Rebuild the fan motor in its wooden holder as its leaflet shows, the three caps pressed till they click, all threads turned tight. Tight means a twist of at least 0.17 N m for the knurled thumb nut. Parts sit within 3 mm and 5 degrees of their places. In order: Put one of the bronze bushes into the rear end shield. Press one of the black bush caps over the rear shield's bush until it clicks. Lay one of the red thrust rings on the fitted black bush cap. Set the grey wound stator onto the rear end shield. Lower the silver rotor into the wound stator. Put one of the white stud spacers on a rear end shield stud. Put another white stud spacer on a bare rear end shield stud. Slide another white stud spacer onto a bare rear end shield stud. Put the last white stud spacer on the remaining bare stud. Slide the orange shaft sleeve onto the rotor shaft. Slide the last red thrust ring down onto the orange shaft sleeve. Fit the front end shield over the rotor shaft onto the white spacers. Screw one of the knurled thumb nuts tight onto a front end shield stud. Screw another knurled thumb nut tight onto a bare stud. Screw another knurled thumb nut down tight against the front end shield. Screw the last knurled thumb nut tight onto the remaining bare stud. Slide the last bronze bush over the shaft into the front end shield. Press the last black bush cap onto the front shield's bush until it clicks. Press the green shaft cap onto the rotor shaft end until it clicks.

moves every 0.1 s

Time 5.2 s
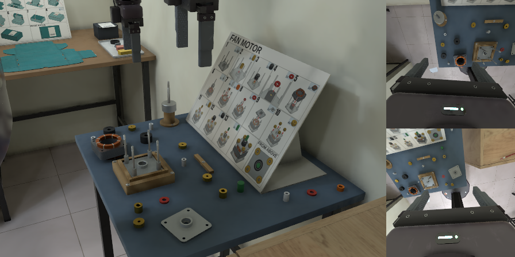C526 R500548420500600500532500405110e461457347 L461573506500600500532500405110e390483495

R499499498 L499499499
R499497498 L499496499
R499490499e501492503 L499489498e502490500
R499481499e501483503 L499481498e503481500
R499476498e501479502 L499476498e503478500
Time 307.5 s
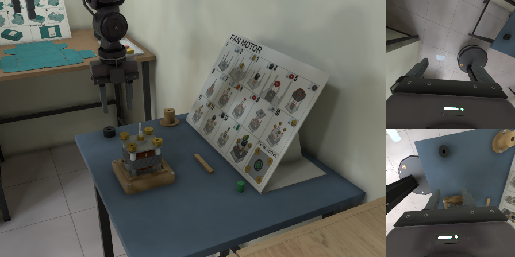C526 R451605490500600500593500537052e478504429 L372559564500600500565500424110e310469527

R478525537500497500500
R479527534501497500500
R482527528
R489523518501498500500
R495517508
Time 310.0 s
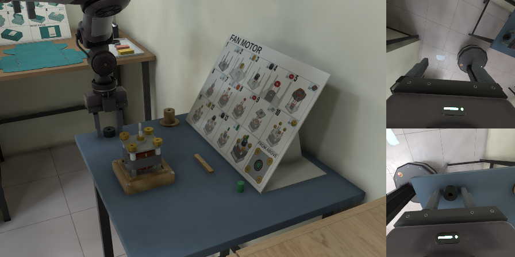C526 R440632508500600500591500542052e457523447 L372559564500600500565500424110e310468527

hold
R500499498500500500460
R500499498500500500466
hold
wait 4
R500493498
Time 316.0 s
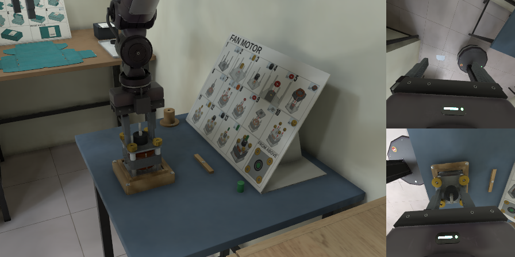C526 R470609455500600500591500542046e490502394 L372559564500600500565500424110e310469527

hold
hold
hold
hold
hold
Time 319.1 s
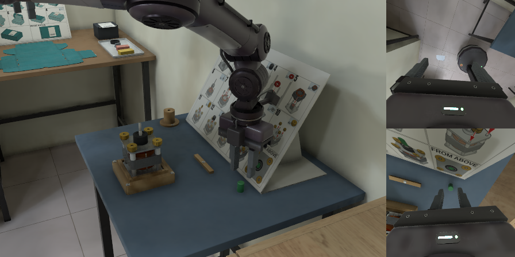C526 R528621441500600500574500433034e490515387 L373559564500600500565500424110e310468528

R498499499
hold
hold
hold
R499506499
R499514498e499505509
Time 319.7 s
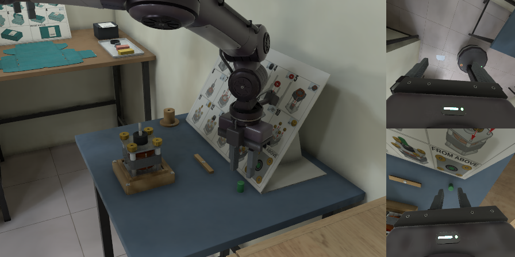C526 R528622441500600500574500433034e490515388 L372559564500600500565500424110e310468528

R498517498
R499515499
R499513499
R499509499
hold
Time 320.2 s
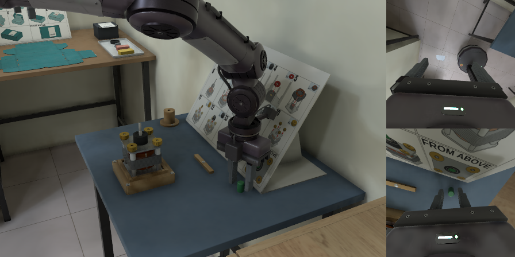C526 R528630440500600500574500433034e490519391 L373559564500600500565500424110e310469527

R499500499
R499500499500500500466
hold
hold
hold
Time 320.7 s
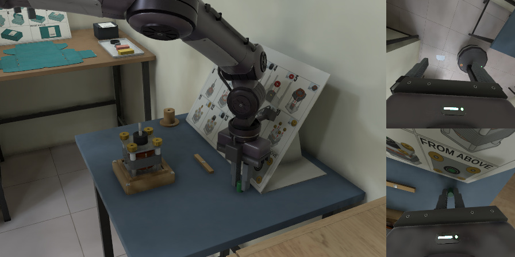C526 R528631440500600500574500433016e490519391 L373559564500600500565500424110e310469527

hold
hold
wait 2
R498491499
R496482500
R487474503500499500500
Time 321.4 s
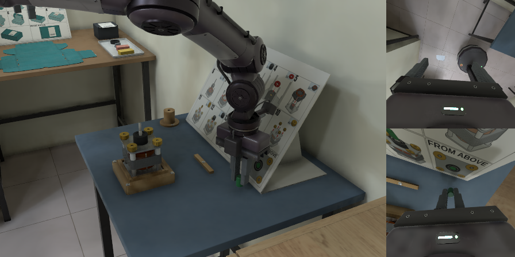C526 R527626441500600500574500433015e490517389 L373559564500600500565500424110e310469527

R476471505500498500500
R468469507500498500500
R463470508500498500500
R461471509500497500500e501485494
R460473509500497500500
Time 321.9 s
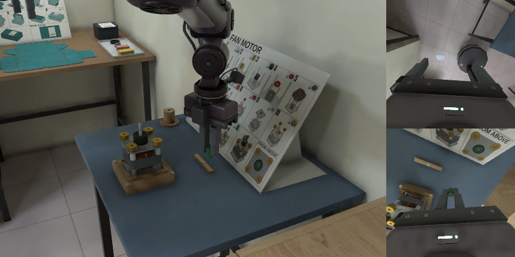C526 R508609446501600500578500437015e490509381 L372559564500600500565500424110e310469527

R458474510500497501500
R458475510
R458476509500498500500e500489507
R457477509500497500500e499482514
R457478510500497501500e499483516
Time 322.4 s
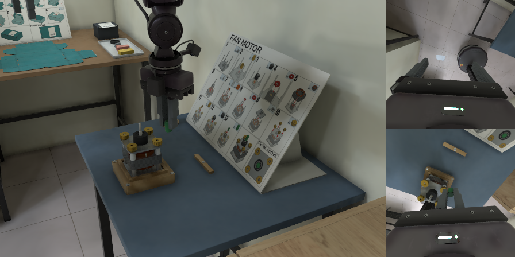C526 R485596452501600501581500441015e490502382 L372559564500600500565500424110e310469527

R459480510499498501500e499485518
R466486508500498500500e498485519
R473494505500498500500e499490514
R484501502
R493505501
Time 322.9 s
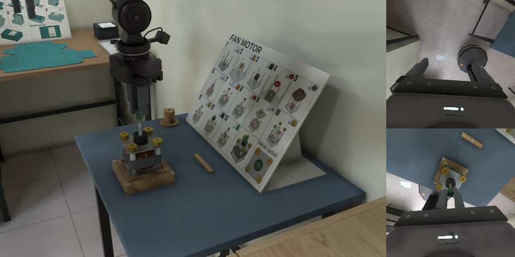C526 R470592456501600500582499443015e490496389 L372559564500600500565500424110e310469527

R498505499
hold
hold
R499499499
hold
R500502499
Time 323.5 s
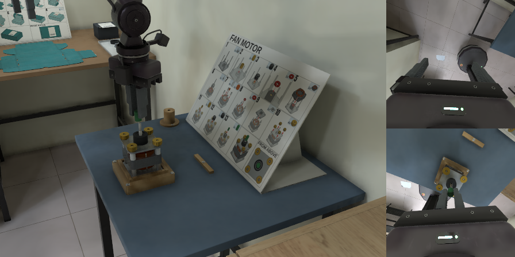C526 R470593456501600500582500443015e490497390 L372559564500600500565500424110e310469527

R501505499
R501506498
R501505498
hold
hold
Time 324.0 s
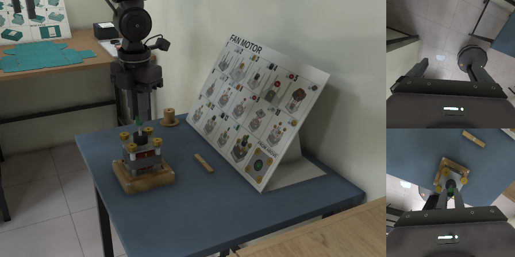C526 R470596456500600500582500443015e490498390 L372559564500600500565500424110e310469527

hold
hold
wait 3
R501504499
R501509499
R500509498
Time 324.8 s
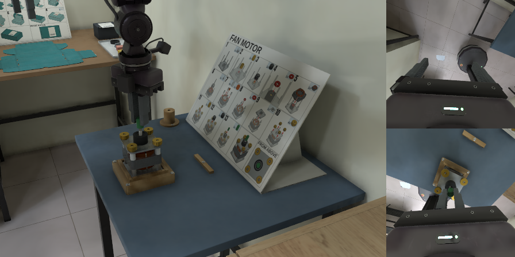C526 R471598456501600500582500443015e490499391 L372559564500600500565500424110e310469527

R499507498500500500513
hold
hold
hold
hold
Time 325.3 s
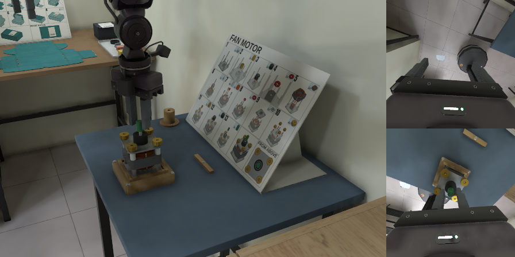C526 R470600456501600500582499443028e490500391 L372559564500600500565500424110e310469527

hold
R500499499
R500495499
R500490499
R500489498
R499490498
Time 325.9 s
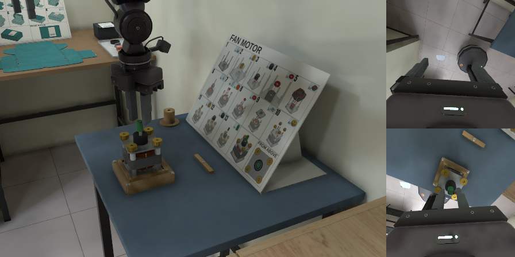C526 R470596456501600500582499443028e490499390 L372559564500600500565500424110e310469527

hold
R500498499
R500500499500500500472
hold
hold
R500499498
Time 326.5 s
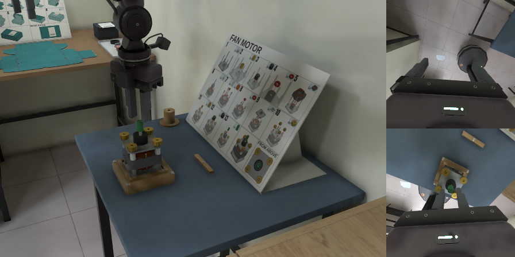C526 R470595456501600500582499443023e490498390 L372559564500600500565500424110e310469527

hold
hold
R500500499
R500504499
R500509499
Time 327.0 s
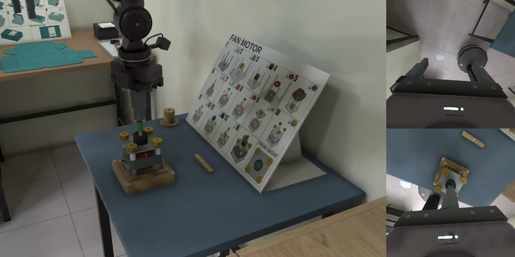C526 R470596456501600500582499443000e490498390 L372559564500600500565500424110e310469527

R500511498
R499512498e500503505
R500513497
R500512498500500501500
hold
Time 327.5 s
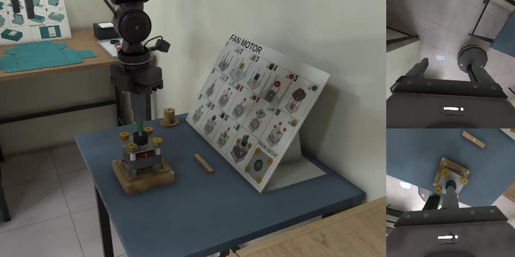C526 R470597456501600500582499443000e490498391 L372559564500600500565500424110e310469528

R500512497
R500511497
R500507497
R500502497
R500498498
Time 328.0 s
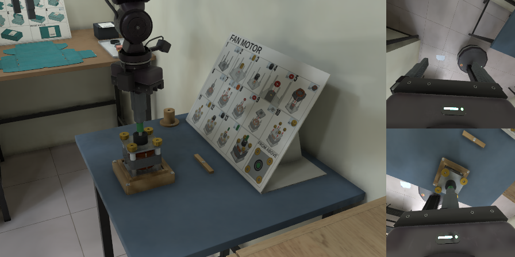C526 R471597456500600500582500443000e490498391 L372559564500600500565500424110e310469528

R499495498500500500528
R499494498
hold
R499499498
hold
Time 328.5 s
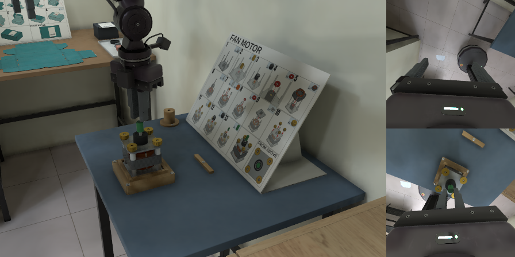C526 R470595456500600500582500443023e490498390 L372559564500600500565500424110e310469527

hold
hold
R500504499
R499508499
R499509498
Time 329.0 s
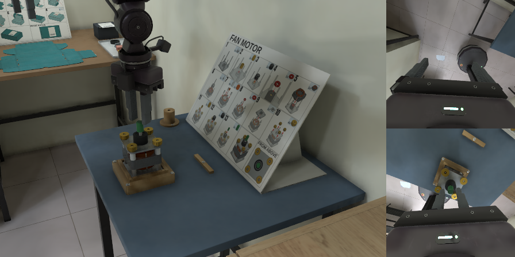C526 R470597456500600500582500443028e490499391 L372559564500600500565500424110e310469527

R500508498
hold
hold
R500499499501500500472
hold
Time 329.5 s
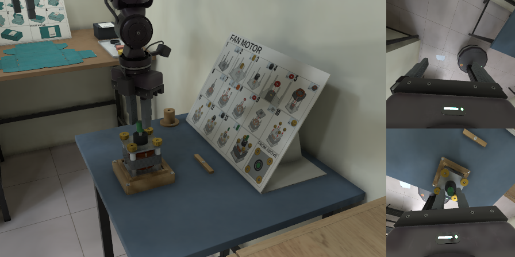C526 R470599456500600500582500443028e490500391 L372559564500600500565500424110e310469527

hold
hold
hold
hold
hold
hold
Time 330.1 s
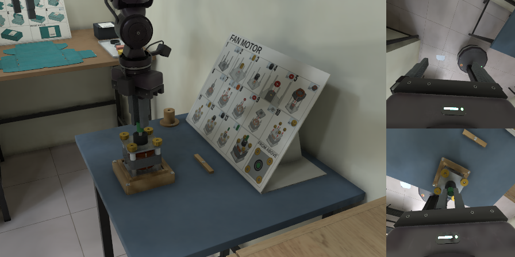C526 R470599456500600500582500443015e490500391 L372559564500600500565500424110e310469527

R499498499
R499495499
R500495499
hold
hold
R500499498
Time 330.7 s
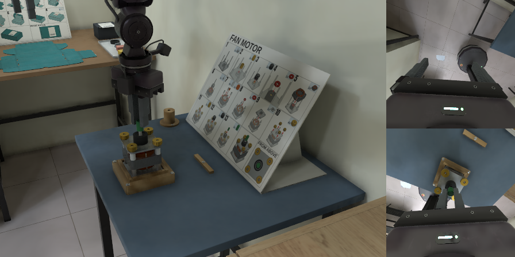C526 R470599456500600500582500443015e490500390 L372559564500600500565500424110e310469527

R500501498500500500513
hold
R499500499
hold
hold
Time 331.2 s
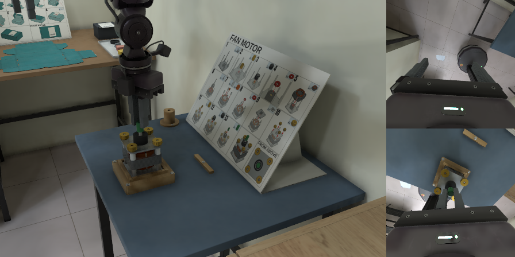C526 R470599456500600500582500443015e490500391 L372559564500600500565500424110e310469527

hold
hold
hold
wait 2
R500493498
R499486498
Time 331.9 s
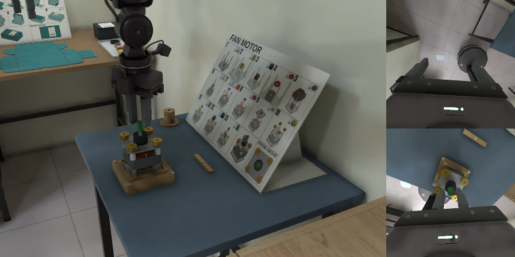C526 R470598456500600500582500443028e490500390 L372559564500600500565500424110e310469527

R496484494
R491484488500500500540e499490492
R485482479500500500540
R479480472500500500540e497486481
R478480470500500500540e495482481
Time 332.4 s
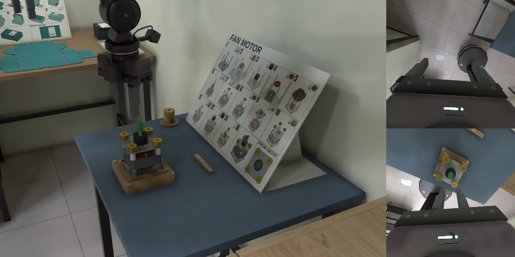C526 R464588448500600500582500443033e489494383 L372559564500600500565500424110e310469527

R479482472500500500540e495486482
R483487478500500500540
R489492485499500500540
R496496493499500500540
R499499498500500500540
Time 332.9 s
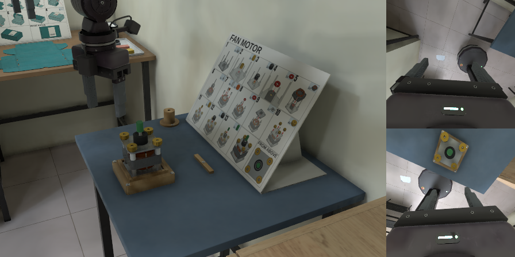C526 R456582438501600500582499443076e487490376 L372559564500600500565500424110e310469527

R499500499500500501534
hold
hold
hold
hold
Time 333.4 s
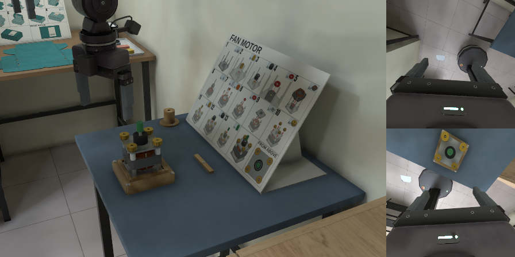C526 R456582438500600500582500443110e487490376 L372559564500600500565500424110e310469527

hold
hold
hold
hold
hold
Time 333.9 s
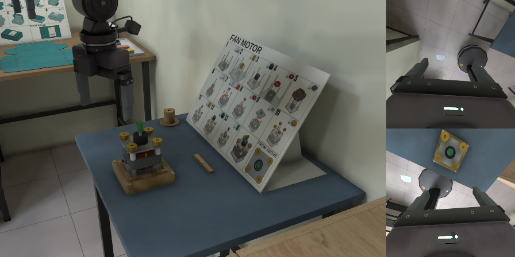C526 R456582438500600500582500443110e487490376 L372559564500600500565500424110e310469527

hold
hold
hold
hold
hold
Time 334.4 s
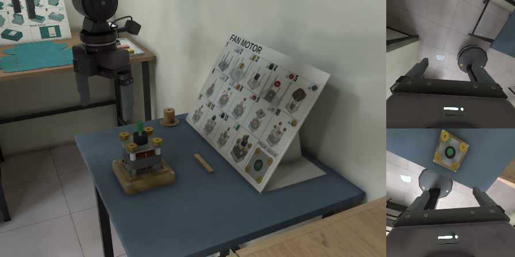C526 R456582438500600500582500443110e487490376 L372559564500600500565500424110e310469527

done
